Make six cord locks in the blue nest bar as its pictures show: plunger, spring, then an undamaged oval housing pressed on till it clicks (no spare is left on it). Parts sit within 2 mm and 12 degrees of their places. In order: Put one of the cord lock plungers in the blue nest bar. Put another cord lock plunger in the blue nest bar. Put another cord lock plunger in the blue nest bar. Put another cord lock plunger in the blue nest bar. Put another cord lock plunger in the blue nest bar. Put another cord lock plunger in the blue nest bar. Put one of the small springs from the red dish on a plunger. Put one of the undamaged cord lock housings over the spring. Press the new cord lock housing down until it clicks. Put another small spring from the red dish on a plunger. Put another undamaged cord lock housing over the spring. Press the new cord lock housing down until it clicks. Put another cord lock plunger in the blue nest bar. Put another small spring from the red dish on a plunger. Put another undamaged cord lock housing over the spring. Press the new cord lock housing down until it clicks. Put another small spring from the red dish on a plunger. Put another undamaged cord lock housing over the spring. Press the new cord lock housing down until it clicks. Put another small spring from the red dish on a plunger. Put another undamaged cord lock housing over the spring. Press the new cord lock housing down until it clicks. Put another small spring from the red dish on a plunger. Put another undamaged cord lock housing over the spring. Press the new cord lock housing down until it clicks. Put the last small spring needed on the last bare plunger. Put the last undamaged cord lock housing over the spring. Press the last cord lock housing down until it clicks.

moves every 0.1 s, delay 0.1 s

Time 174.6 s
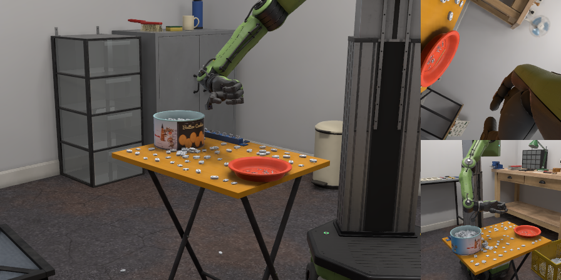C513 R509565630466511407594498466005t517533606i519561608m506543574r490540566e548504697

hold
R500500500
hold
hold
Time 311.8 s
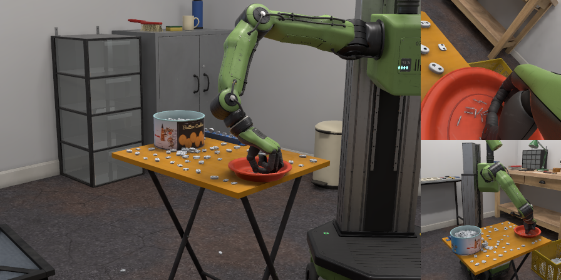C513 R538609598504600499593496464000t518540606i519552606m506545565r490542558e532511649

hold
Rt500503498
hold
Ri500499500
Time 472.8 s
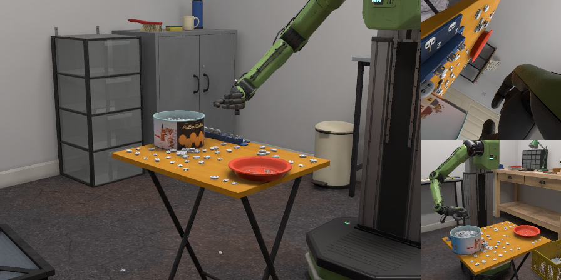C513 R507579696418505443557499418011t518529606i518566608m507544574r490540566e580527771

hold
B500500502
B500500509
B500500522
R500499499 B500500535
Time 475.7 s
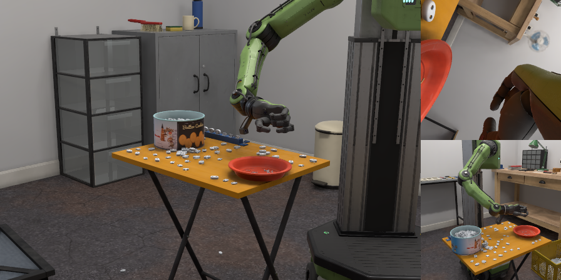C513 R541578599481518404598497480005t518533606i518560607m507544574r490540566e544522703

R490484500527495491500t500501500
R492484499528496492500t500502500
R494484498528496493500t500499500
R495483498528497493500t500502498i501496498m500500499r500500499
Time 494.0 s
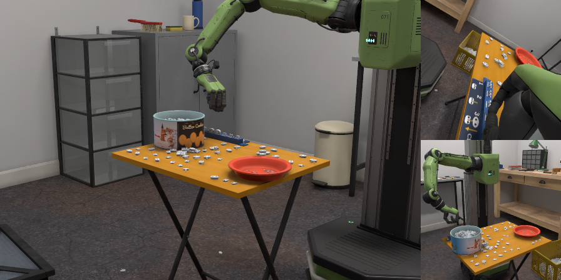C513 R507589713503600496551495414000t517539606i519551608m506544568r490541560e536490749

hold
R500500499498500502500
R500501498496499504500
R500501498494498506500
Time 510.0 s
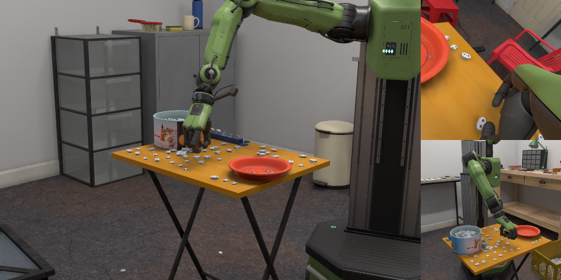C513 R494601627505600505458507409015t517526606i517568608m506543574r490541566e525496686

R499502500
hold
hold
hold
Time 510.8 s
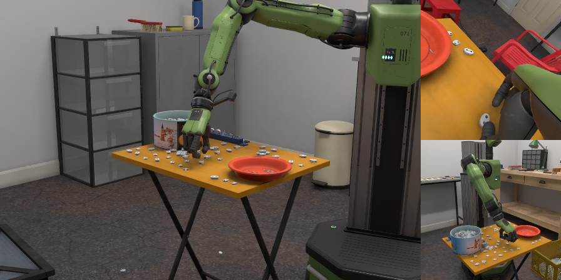C513 R494604627506600504460506409015t517526606i517568608m506543574r490541566e524499687

hold
R500502500
R500508500e500508500
R500514500e500514500
R500516500e500516500
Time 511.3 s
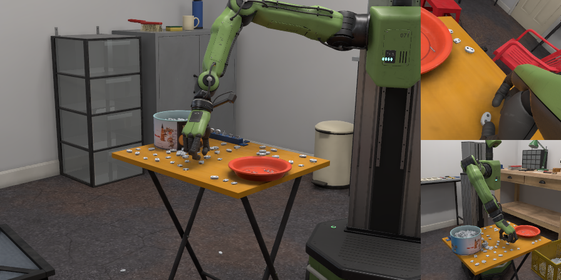C513 R494606627506600504460506409015t517526606i517568608m506543574r490541566e524501687

R500511499e500511500
hold
R501500500
hold
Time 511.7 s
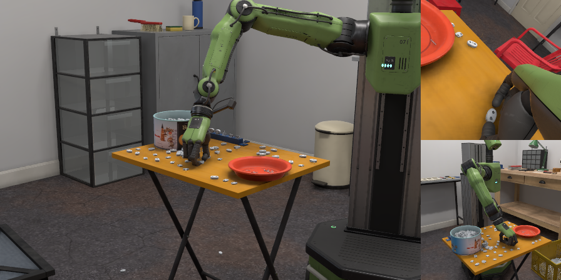C513 R494610627506600504460506409015t517526606i517568607m506543574r490541566e525505687

hold
Rt500504500i500496500
Rt500505500
Ri500495500
hold
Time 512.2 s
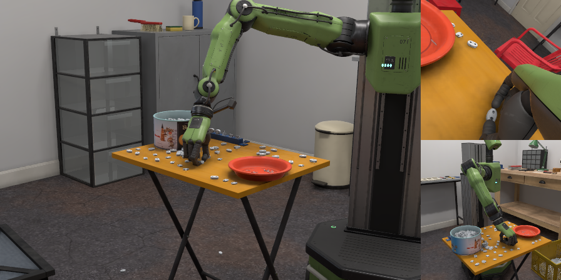C513 R494610627506600504460506409010t517530606i518565607m506543574r490541566e524505687

Rt500499500i500500501
Rt500501499i500497499m500500499r500500499
Rm500500498r500500498
Rt501503499i501495499m500500498
Rm500500498r500500498
hold
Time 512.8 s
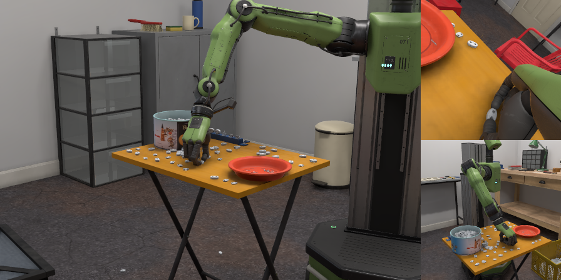C513 R494610627506600504460506409008t517530606i518563607m506543572r490541564e524505687

Rt500504498i501495498m500500498
Rt500505498i501494498m500500498r500500498
R500497500t500506498i501494497m500500497r500500497e500496500
R500490500i501493497m500500497e500489500
R500481500m500500497r500500497e500482501
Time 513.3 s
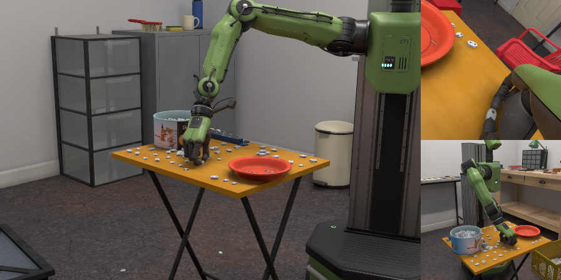C513 R494610627506600504460506409008t518530606i518563608m506543569r490541561e524505687

R501474501m500500497e500478503
R501470501t500505498i501494498m500500497r500501498e500477505
R501472501t500504498i501495498m500501498r500501498e500477504
R500474501e500477501
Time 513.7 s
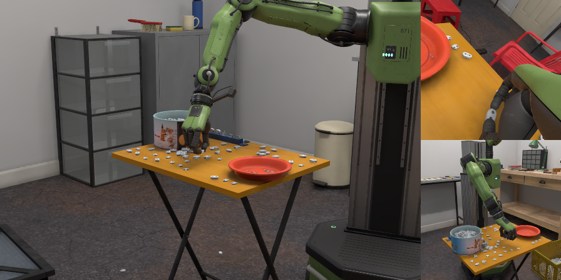C513 R494600627507600503461505408008t518530607i518562608m506543565r490541558e524496688

R501476501t500503498i500496498r500501499e500478500
R501475501m500500501r500501501e500478500
R501476501t500502499i500497499r500500502e500478500
R501476501m500500502e500478500
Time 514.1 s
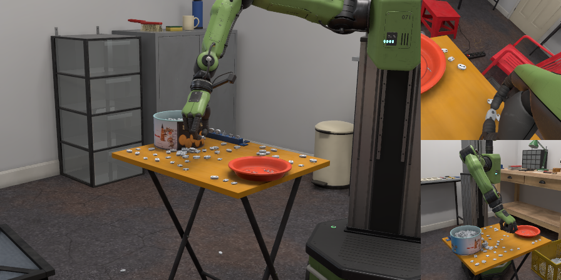C513 R494590627507600503461505408008t518530607i518562608m506544565r490542557e524486688

R501480501m500500502r500499502e500478498
R501486501t500501499m500500503r500499502e500482497
Ri501498499r500499502
Rm500500502r500500502
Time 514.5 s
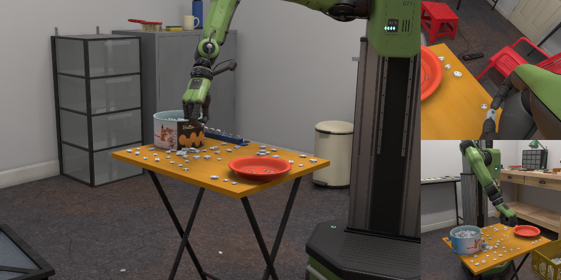C513 R494581627506600504460506409008t518530607i518562608m506544567r490541560e524477688

Ri500498499m500500502
hold
Rr500500501
R500498499
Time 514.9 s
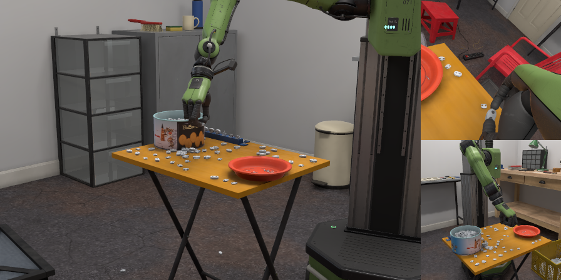C513 R494581627506600504460506409008t518530607i518563608m506544570r490541562e524477688

R500497500
R500495500i501497498
R500495500r500500499
R500498500m500500499
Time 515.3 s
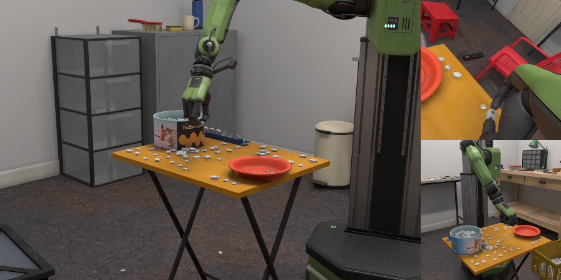C513 R494580627506600504460506409008t518530607i518563608m506544570r490541562e524475687

Rt500503499
Rt500504498i500496498m500500498r500500498
Rm500500497r500501497
Rm500500497
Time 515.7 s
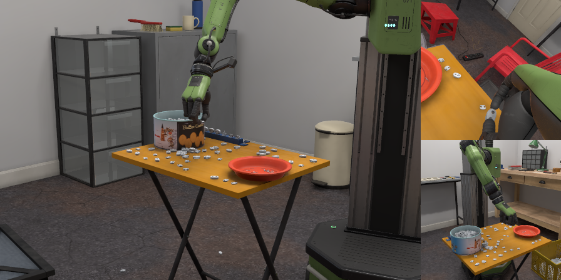C513 R494580627506600504460506409008t518530607i518562608m506544569r490541561e524475688

Rm500500497r500501498 B500500495
B500500483
B500500466
R500500502 B500500451
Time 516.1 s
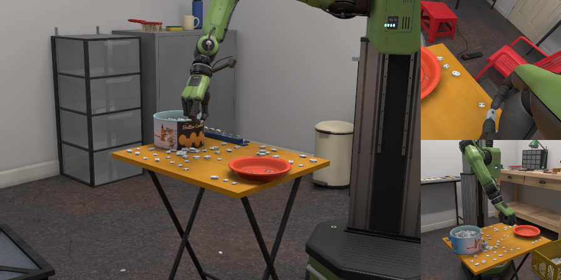C513 R493580630506600504458506409008t518530607i518562608m506544565r490542558e524475690

B500500439
B500500432
R500499501 B500500431
B500500434
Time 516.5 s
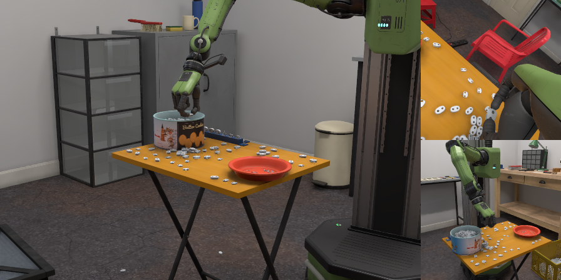C513 R484580658507600503444506418008t518530607i518562608m506544565r490543558e525475712

B500500442
B500500454
B500500469
R500499498 B500500486
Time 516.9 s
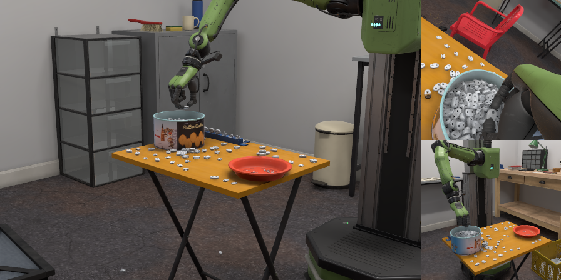C513 R480580689507600501430506429008t518530607i518562608m506544565r490543558e530475734

R501499497
hold
hold
hold
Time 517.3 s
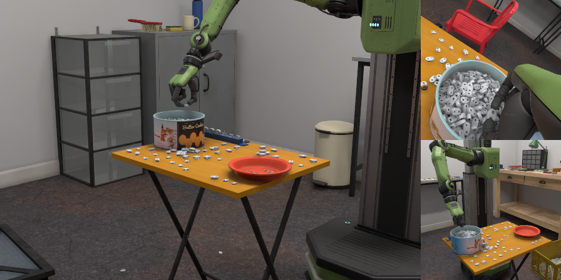C513 R480580692507600501429506430008t518530607i518562608m506544565r490543558e531475737

hold
R502499500500499501500
R503499500499497502500
R505498500499496502500
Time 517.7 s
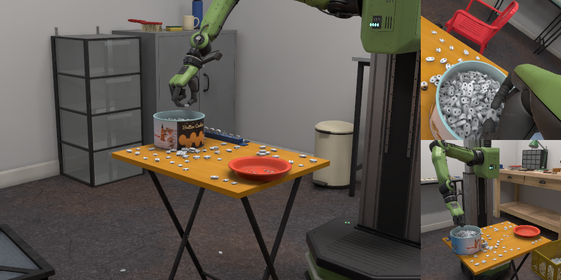C513 R480580692507600501429506430008t518530607i518562608m506544565r490543558e531475737

R506497499499494503500
R507496498498493505500
R509497498498492505500
R510497498498491505500
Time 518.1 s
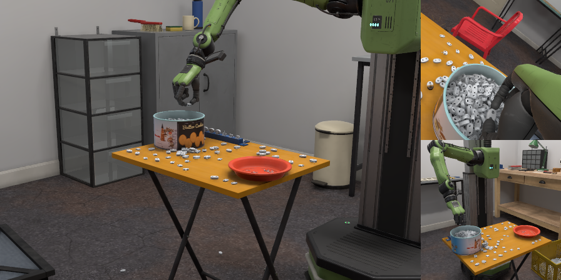C513 R483579692502600500435501424008t518530607i518562608m506544565r490543558e533476742

R510498498498491506500
R509498498498491506500
R509498498498491506500
R509499498498491506500
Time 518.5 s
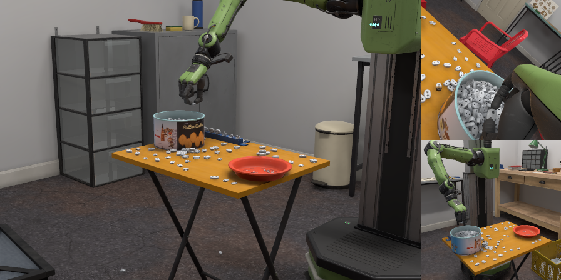C513 R486578691493600497445494416008t518530607i518562608m506544565r490543558e536479749

R509499497498491506500
R509499497497491506500
R509500497497492506500
R509501497498492506500
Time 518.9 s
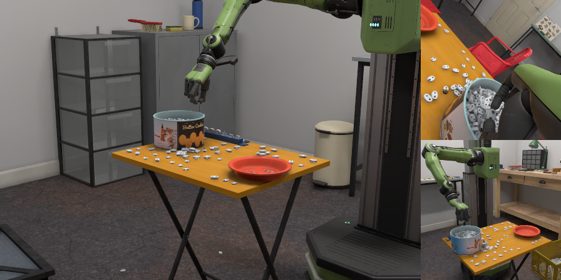C513 R490577689485599492458487410008t518530607i518562608m506544565r490543558e539483756

R509501497498492506500
R509501496498491506500
R509501496498492507500
R508502497497492507500
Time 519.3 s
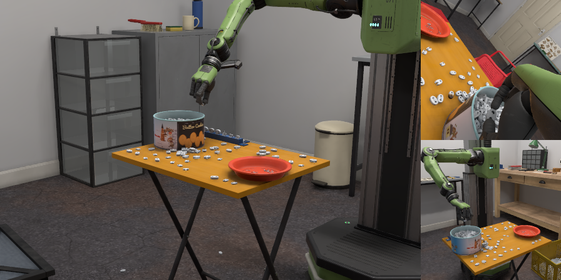C513 R493578688478597487471481406008t518530607i518562608m506544565r490543558e542488762

R508502497497492507500
R508503497498492507500
R508503497498492507500
R508504498498493507500
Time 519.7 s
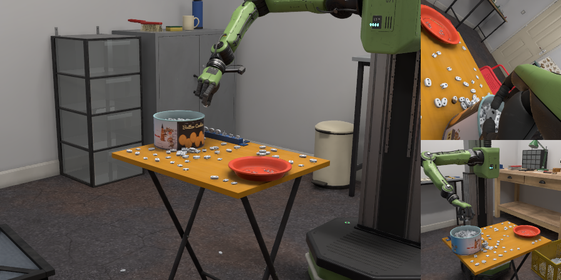C513 R496579686469593481484475404008t518530607i518562608m506544565r490543558e546495766

R507504498498493508500
R507504498498493508500
R506505499498493508500
R506505499498493508500
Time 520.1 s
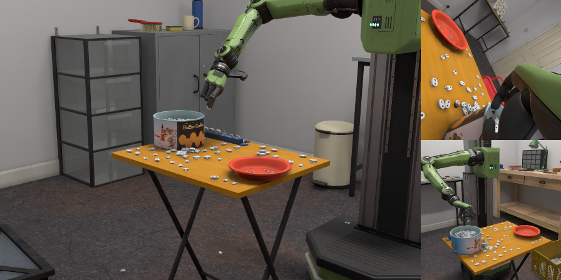C513 R499580685461589475498472404008t518530607i518562608m506544565r490543558e549502770

R506505499497494508500
R505506500497494508500
R504506501498494508500
R504506501498494509500
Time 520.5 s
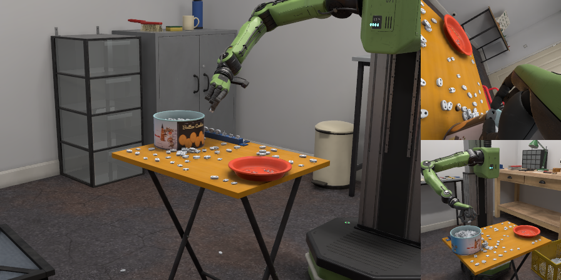C513 R501582684454582467510469406008t518530607i518562608m506544565r490543558e554510773

R504506501498494509500
R504506501498494509500
R503506502498495510500
R503506502498495510500
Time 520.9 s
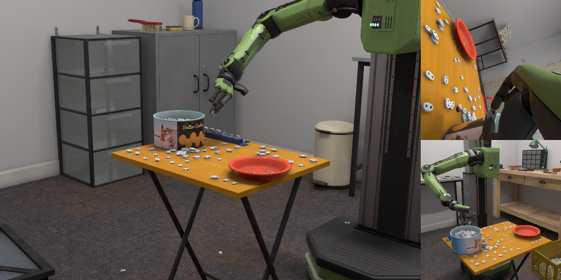C513 R502585685446575461523468408008t518530607i518562608m506544565r490543558e558516774

R503506502498495510500
R503505503497495510500
R503506503497495510500
R503506503498495511500
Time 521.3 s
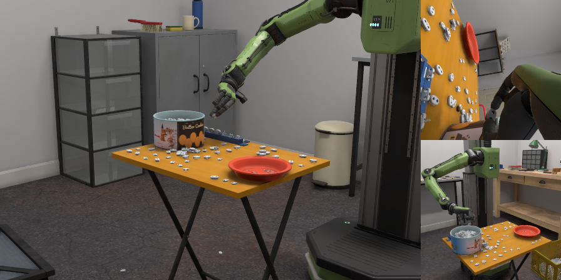C513 R503587685439565454535470411008t518530607i518562608m506544565r490543558e562523775

R503506504498496511500
R504505504497496511500
R504505504497496511500
R504506505498496511500
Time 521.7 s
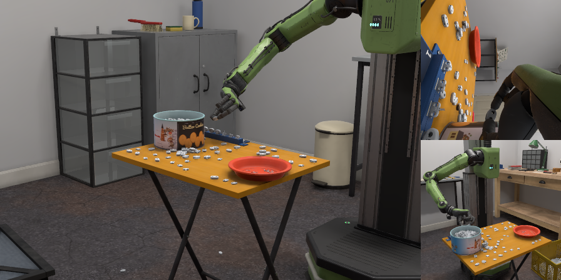C513 R504589687433552448545473415008t518530607i518562608m506544565r490543558e567529775

R504506505498496511500
R505506505497496512500
R505505506497497512500
R506505507498497512500
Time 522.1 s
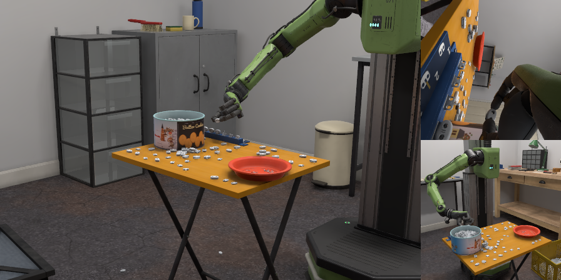C513 R506591689428538442554479419008t518530607i518562608m506544565r490543558e571534775

R506505507498498512500
R507506508497498512500
R508506508497499512500
R507506508498499510500
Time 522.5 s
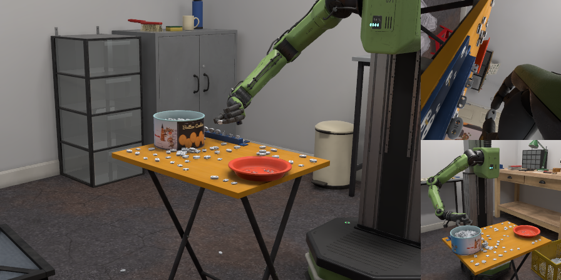C513 R509592692425523438560486421008t518530607i518562608m506544565r490543558e576538774

R506505507498500509500
R505504505498500507500
R504502504499500505500
hold
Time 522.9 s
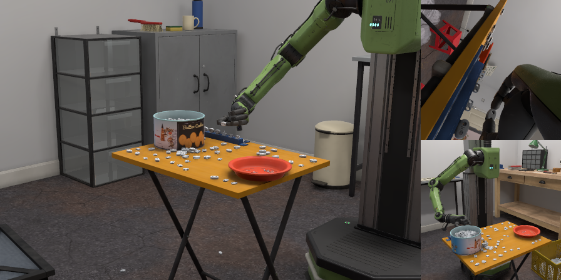C513 R511594694423510437562492422008t518530607i518562608m506544565r490543558e579542773

hold
hold
R500503500500502500500
R501506500500503501500
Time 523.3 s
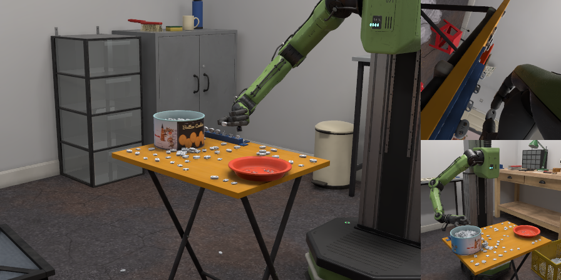C513 R512595695423509437563493422008t518530607i518562608m506544565r490543558e580542773

R501507500499503501500
R500506500499503501500
R500504500
hold
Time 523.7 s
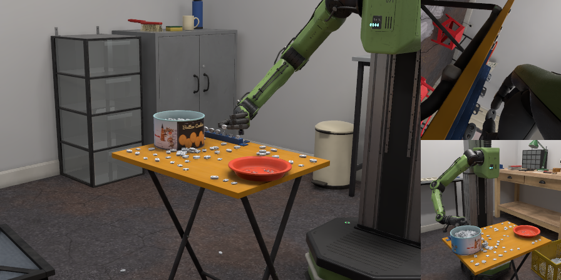C513 R512597695420507441559493420008t518530607i518562608m506544565r490543558e582545772

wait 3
R500500500t499504497i501496499m500501500
R500500501
hold
hold
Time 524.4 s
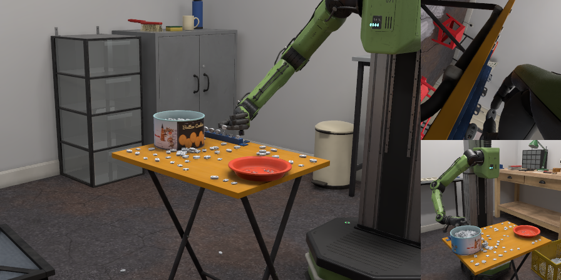C513 R512597695420507441559493420008t517531606i518563608m506545565r490543558e582546772

Rt500503498
hold
Rt500502499m500499501r500499501
R500501499500501500500
Ri500496499m500499502
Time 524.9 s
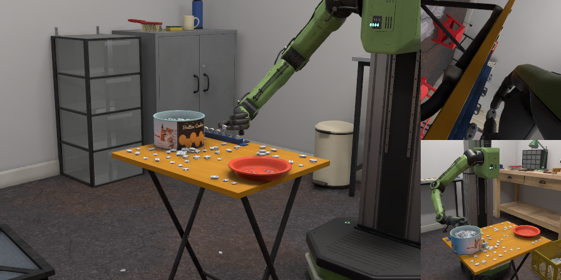C513 R512597695420507441559493420008t517531606i518563608m506545565r490542558e582546772

Rr500500501
hold
Rt500501499i500497498m500500501r500500501
Rm500500502r500500502
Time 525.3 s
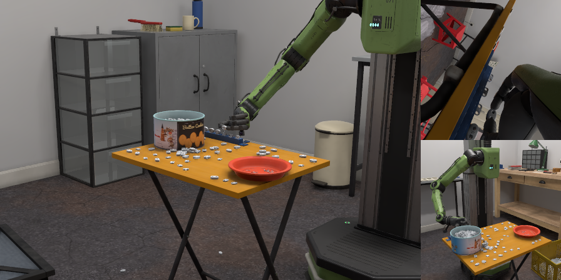C513 R512598695419507441558493419008t517531606i518563609m506544567r490542559e583546772

R500502500t500500499i500498498m500500503r500499502
R500506500r500499502e500505500
R500510500t501502499i501497499e499509501
R500508499t501505498i501495498m500500499r500500499e499508501
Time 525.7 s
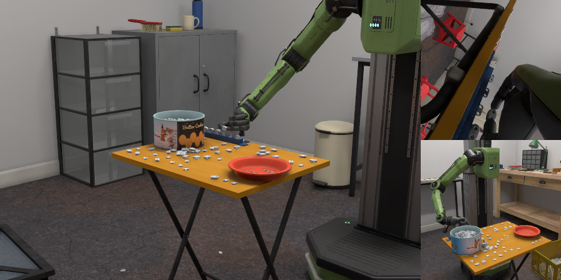C513 R512599695419507441558493419008t517530606i518563608m506544569r490541561e583547772

R500503499t501507497i501493497m500500497r500500497
hold
Rt500505498i501494498m500500497r500501497
Rm500500497
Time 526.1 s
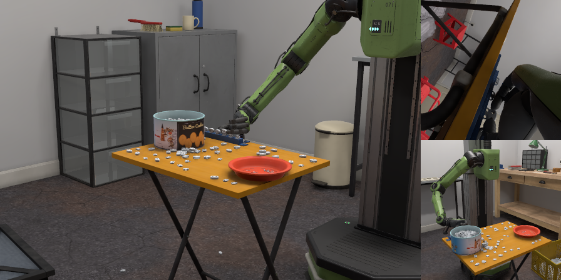C513 R512601695419507441558493419008t517530607i518563608m506544567r490541559e583549772

Rr500501498
Rt500504498i501495498m500501498r500501498
Rt500503498i500496498r500501499
Rt500501499i500498499
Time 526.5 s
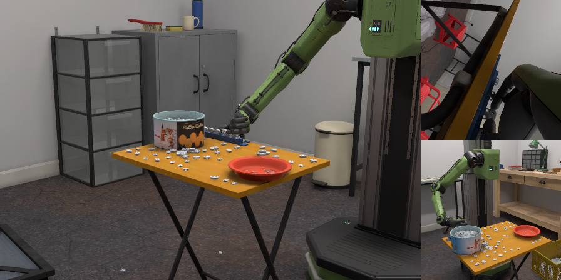C513 R512601695419507441558493419008t517530607i518562608m506544564r490542557e583549772

Rt500499500i500501500m500499501r500499501
Rt500498500i500502500
Rt500497500i500503500
Rt500499500i500502500
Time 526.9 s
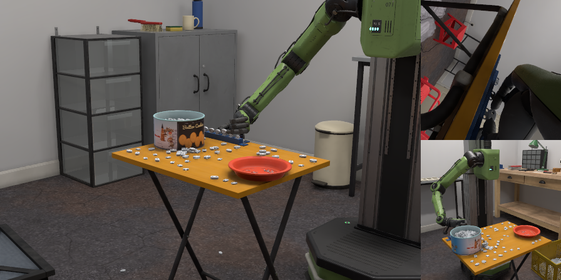C513 R512601695419507441558493419010t517529607i518563608m506544564r490542557e583549772

hold
R500498501500499500500
R501495501500497500500
R502492500503495502500m500500503r500500502
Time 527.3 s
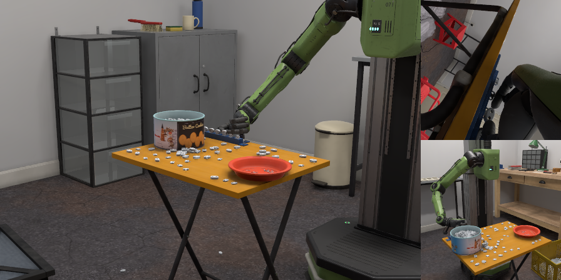C513 R512601695420507441559493419011t517528607i518565608m506543565r490542557e582549772

R503490499505495504500m500500506r500499505
R502492499504496503500m500500506r500499506
Rm500500506r500499506
hold
